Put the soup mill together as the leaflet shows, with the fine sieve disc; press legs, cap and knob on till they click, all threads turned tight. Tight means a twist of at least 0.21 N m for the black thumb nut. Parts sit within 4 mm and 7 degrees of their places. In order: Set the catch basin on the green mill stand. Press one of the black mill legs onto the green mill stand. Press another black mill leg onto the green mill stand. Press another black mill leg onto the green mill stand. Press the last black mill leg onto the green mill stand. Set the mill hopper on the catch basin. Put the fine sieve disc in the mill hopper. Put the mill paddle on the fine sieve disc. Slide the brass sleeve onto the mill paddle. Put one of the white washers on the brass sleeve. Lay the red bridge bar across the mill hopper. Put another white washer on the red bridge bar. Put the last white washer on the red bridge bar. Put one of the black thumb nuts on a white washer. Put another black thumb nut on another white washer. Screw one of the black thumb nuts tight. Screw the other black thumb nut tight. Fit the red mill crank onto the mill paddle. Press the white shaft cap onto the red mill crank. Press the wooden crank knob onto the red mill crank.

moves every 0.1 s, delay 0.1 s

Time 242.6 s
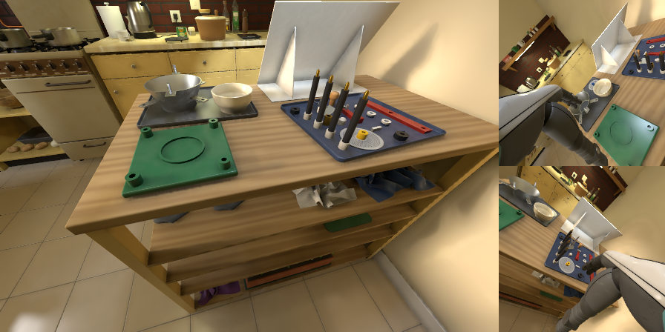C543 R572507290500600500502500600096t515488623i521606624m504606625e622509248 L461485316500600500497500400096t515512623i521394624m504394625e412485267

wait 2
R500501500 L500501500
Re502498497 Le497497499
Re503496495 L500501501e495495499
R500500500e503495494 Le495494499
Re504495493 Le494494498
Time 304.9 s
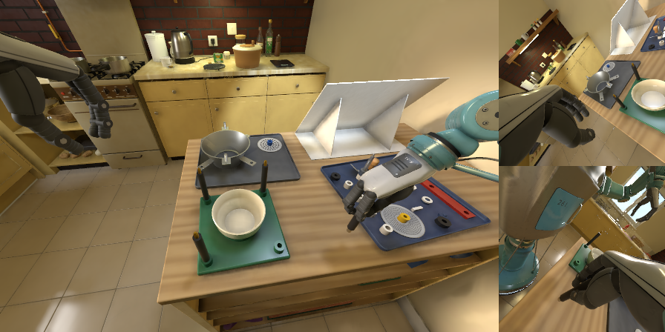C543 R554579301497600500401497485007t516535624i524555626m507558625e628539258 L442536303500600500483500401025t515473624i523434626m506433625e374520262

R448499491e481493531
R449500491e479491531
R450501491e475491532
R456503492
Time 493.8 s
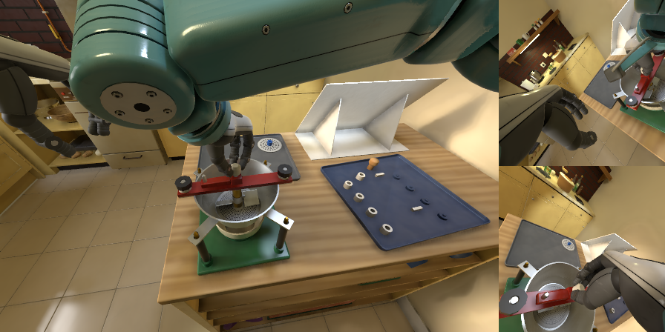C543 R491556311501600503552496585009t516536624i524557625m506562625e550499288 L440536303501600500483500401035t515479624i524428625m507428625e373515254

R500500501
R500503501
hold
hold
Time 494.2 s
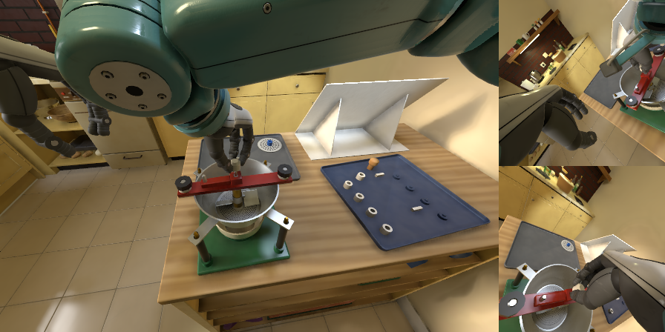C543 R491555311501600503552497585009t516536624i524557625m506562625e550499287 L440536303501600500483500401035t515479624i524428625m507428625e373515254

hold
hold
R499501499502500497500t500517494
R498503498504500496500
R498505498503500497500
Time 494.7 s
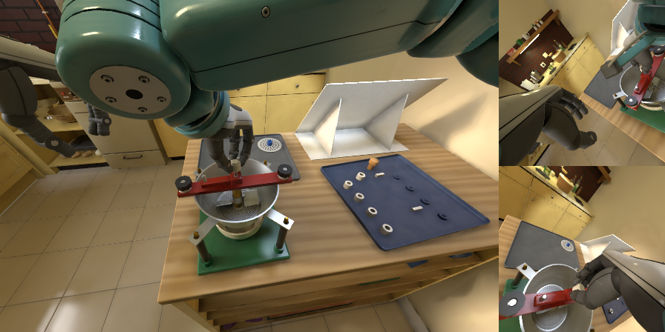C543 R491555311503600504552495585009t516536624i524557625m506562625e549499287 L440536303500600500483500401035t515479624i524428625m507428625e373515254

R500506499
R500505500
R500504500
hold
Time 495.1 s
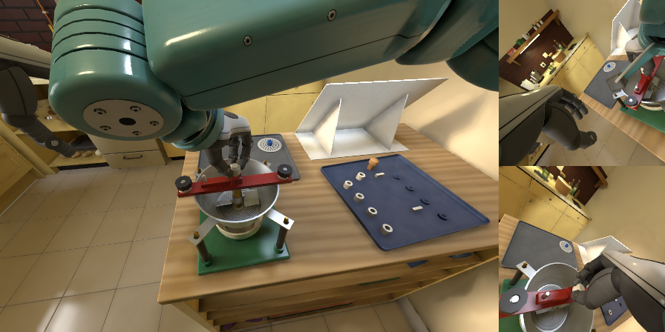C543 R491557310505600507552491585009t515535624i524557625m506562625e547499287 L440536303500600500483500401035t515479624i524428625m507428625e373515254

R500501500
hold
hold
R500503500
R500506500
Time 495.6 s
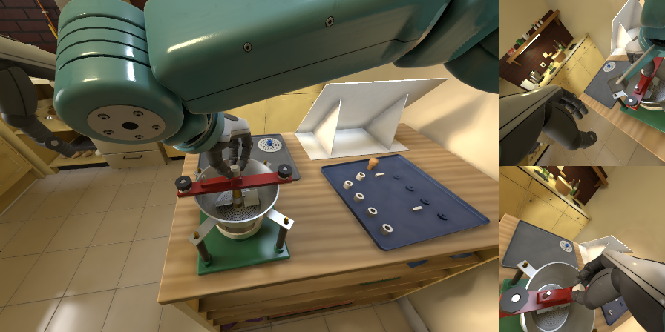C543 R491558310505600507552491585009t515535624i524557625m506562625e547499287 L440536303501600500483500401035t515479624i524428625m507428625e373515254

R500508500
R500509500
R500512499t502520492i498491496m499488495
R500515500t503522491i498490496m499486494
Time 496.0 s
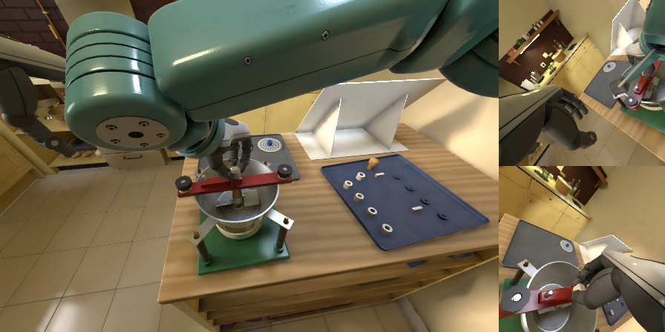C543 R491559311505600508552491585009t514536624i524557625m506562625e547500288 L440536303501600500483500401035t515479624i524428625m507428625e373515254

R500516500t504524490i497489496
R500518500
R501519500m500485495
hold
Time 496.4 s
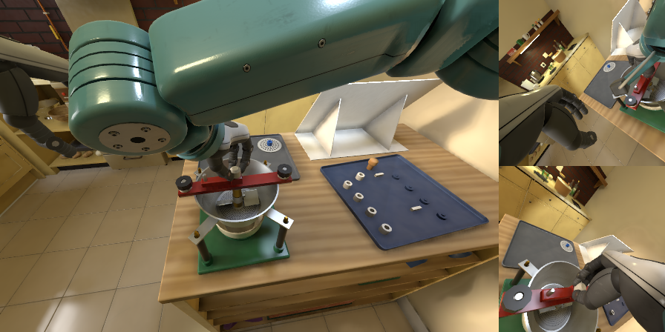C542 R491560311505600509552490585008t514538623i524557625m506564624e546501289 L440536304500600500483500401035t515479624i524428625m507428625e373516254

hold
hold
hold
R501512501
R501506501
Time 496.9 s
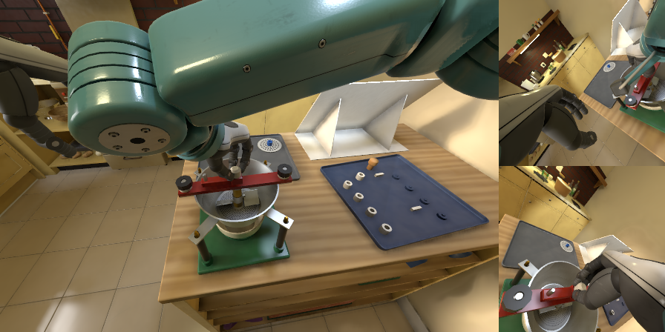C542 R491560311505600509552490585008t514538623i524557625m506564624e546501289 L440536304501600500483500401035t515479624i524428625m507428625e373516254

R501503501
R501500500
R500498500
R500497500
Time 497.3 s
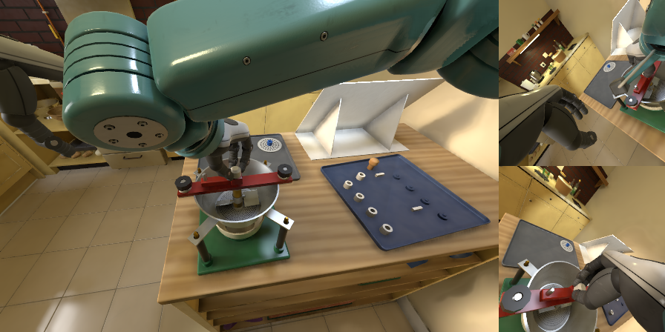C543 R491559311505600507552491585008t514537623i523556625m506563625e547500288 L440536303501600500483500401035t515479624i524428625m507428625e373515254

R500497500t503521491i498491496m499486494
Rt502516494i499494497m499489495
hold
hold
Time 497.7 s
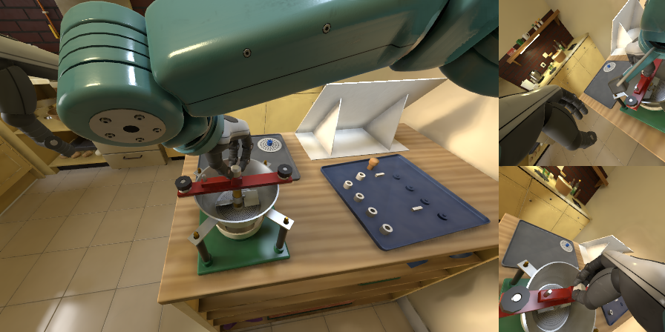C543 R491558310505600507552491585008t515537623i524556625m506563626e547500288 L440536303501600500483500401035t515479624i524428625m507428625e373515254

R500499500
R500498500
R500498500
hold
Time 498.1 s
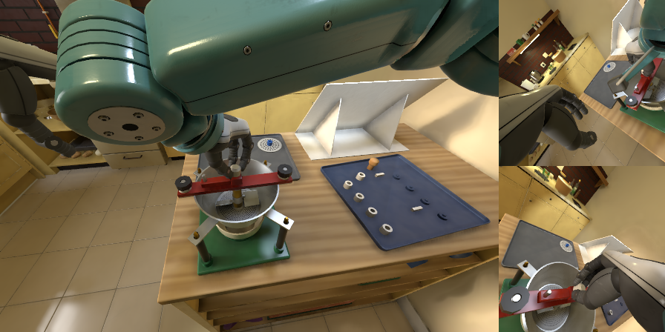C543 R491558310505600507552491585008t515537623i524556624m505563625e547500288 L440536303500600500483500401035t515479624i524428625m507428625e373515254

hold
hold
R500494500
R500488500e500493495
R500492500
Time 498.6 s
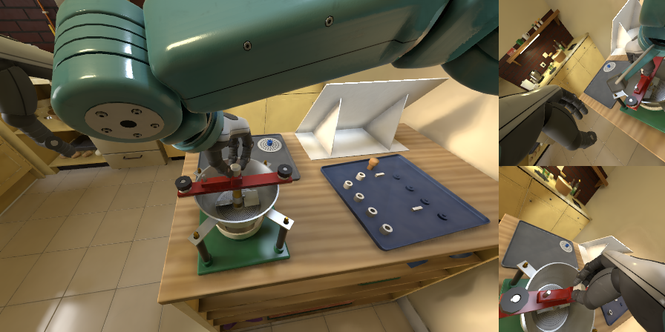C543 R491557310505600507552491585008t515537623i524556624m505563625e547499287 L440536303501600500483500401035t515479624i524428625m507428625e373515254

R500500500t500516494i498494498
hold
R500502500
hold
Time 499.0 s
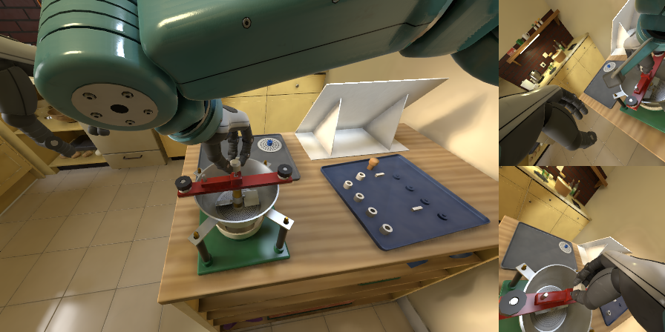C543 R491555311505600507552491585008t514537623i524557625m505563625e547498286 L440536303501600500483500401035t515479624i524428625m507428625e373515254

hold
hold
R499501500499500497500
R498502500499500495500
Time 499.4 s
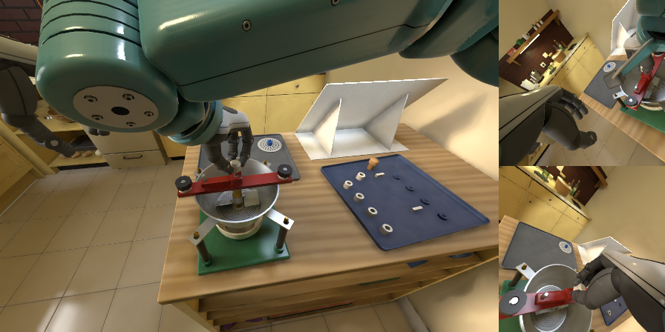C543 R491555310506600507552491585008t514537623i523557625m505563625e547498286 L440536303501600500483500401035t515479624i524428625m507428625e373515254

R498504500499500496500
R499506500
R500506500
R500505500
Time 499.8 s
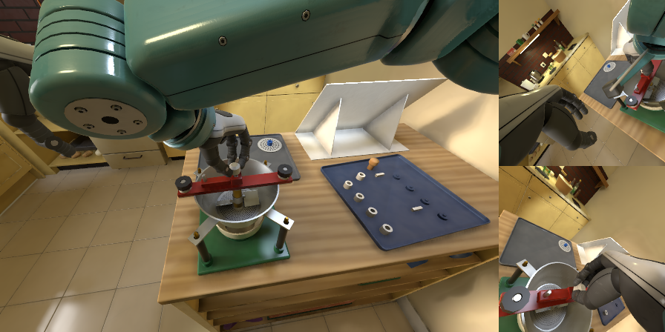C543 R491557310510599506551490585008t514537623i523557625m505563625e544499286 L440536303500600500483500401035t515479624i524428625m507428625e373515254

hold
hold
hold
R500503500
R500506500
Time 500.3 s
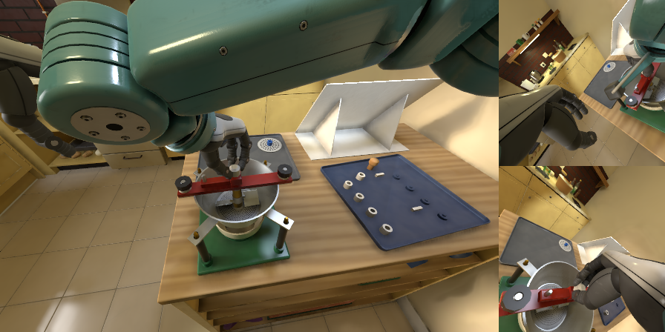C543 R490558310510599506551490585008t514537623i523557625m505563625e544500287 L440536303500600500483500401035t515479624i524428625m507428625e373515254

R500509500
R500510500
R500513500t501519493i499493498m500486495
R500516500t504521492i498490496
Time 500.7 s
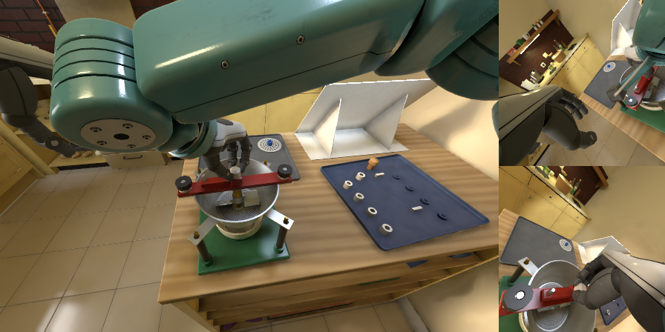C543 R491560311510599506552489585008t513537623i523557625m505564625e544501288 L440536303501600500483500401035t515479624i524428625m507428625e373515254

R500519500t505523490i498489495m500484494
R500522500
hold
Rt505522491
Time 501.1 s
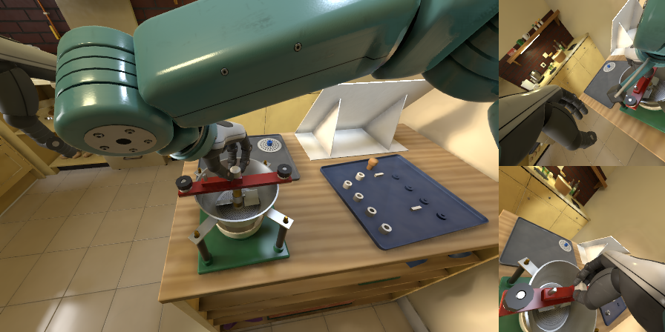C542 R490560311510599508552488585008t513539622i524557625m505565625e543501288 L440536304500600500483500401035t515479624i524428625m507428625e373516255

R500501503500500500500 L500501503
hold
hold
Ri498493497
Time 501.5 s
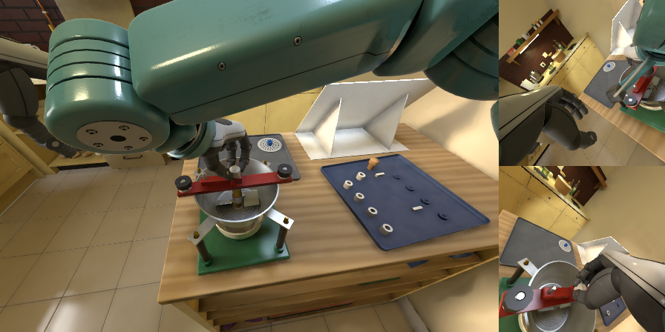C543 R490559311511599508552488585007t513538623i524555624m505564625e543500287 L440536303501600500483500401035t515479624i524428625m507428625e373515254

Rt504523490
R500503501499500502500
R501502501497500504500
R502502502495500506500
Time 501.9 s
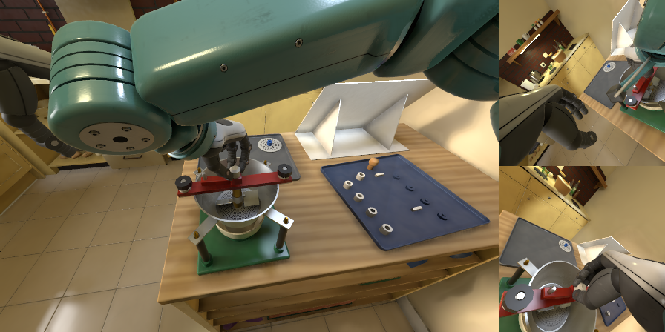C543 R490559311510599507552489585007t513538623i524555624m505564625e544501288 L440536303501600500483500401035t515479624i524428625m507428625e373515254

R502502502494500507500
R501503502495500506500t502513495i499496499m500491497
R500503501t500501500i500499500m500499500
Rt499499500i500501500m500501500
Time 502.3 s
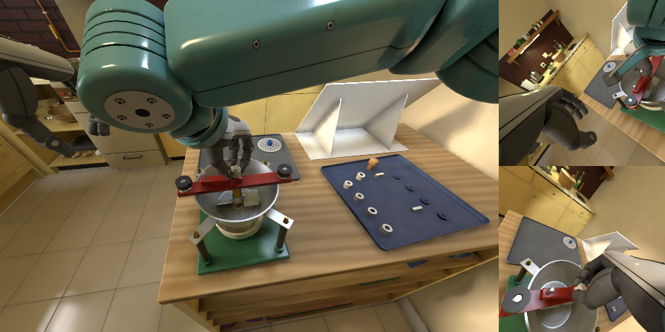C543 R491559311501600500553499585007t514538623i524555624m505564625e549502290 L440536303500600500483500401035t515479624i524428625m507428625e373515254

R500503500500500501500t500499500i500501500m500502501
R500503500t500499500i500502500m500503501
Rt500499500i500503500m500504501
Rt500494500i500508500m501507501
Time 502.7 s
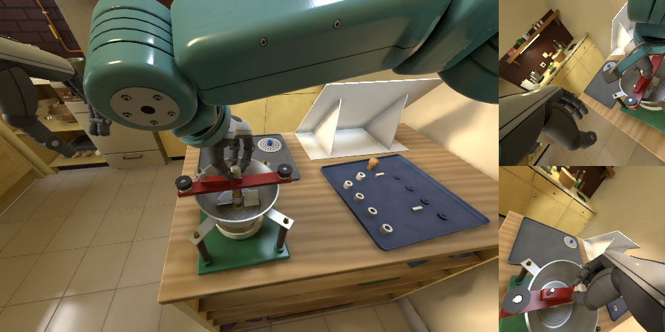C543 R491559311500600500553500585011t514535623i524557624m505565625e550502290 L440536303501600500483500401035t515479624i524428625m507428625e373515254

Rt501492500i500510500m501507501
Rt501494501i500508501m502507502
Rt501497501i500503501m502506502
R500499501m501506502
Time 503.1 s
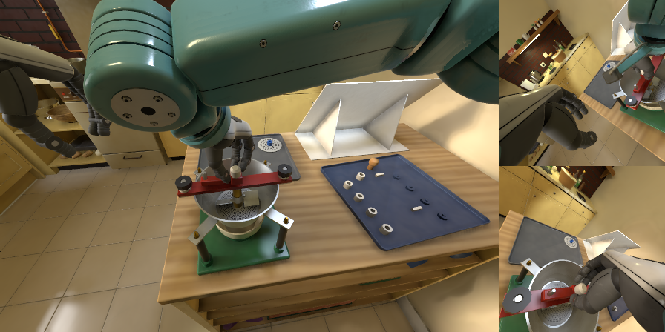C543 R491559311500600500553500585025t514528624i524566624m506568624e549502290 L440536303501600500483500401035t515479624i524428625m507428625e373515254

R501492501
R502486500m500502500
R502484499m500496499
R502488500m499493499
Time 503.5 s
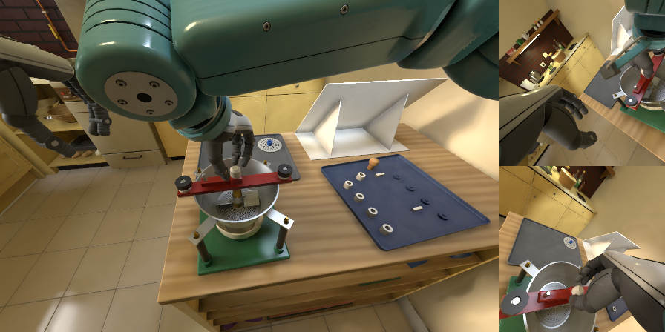C543 R491556311500600500552500585028t515527624i524567625m507574626e550501289 L440536303501600500483500401035t515479624i524428625m507428625e373515254

R501494501
hold
Rm500499500
Rt501505500i500496500m500496500
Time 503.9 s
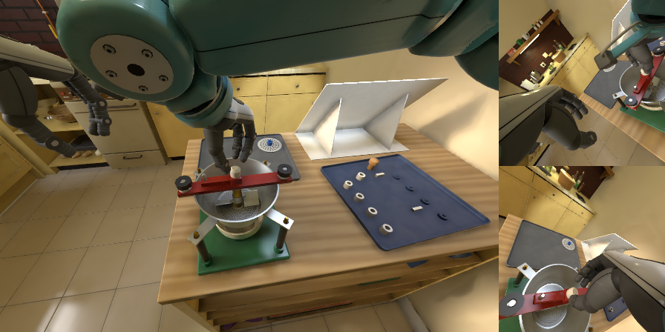C543 R491553311500600500553500585025t515527624i524567625m506567625e551500288 L440536303501600500483500401035t515479624i524428625m507428625e373515254

Rm500496500
Rt500505500i500495500m500495500
Rt500505500i500495500m500495500
Rt500504500i500495500m500495500
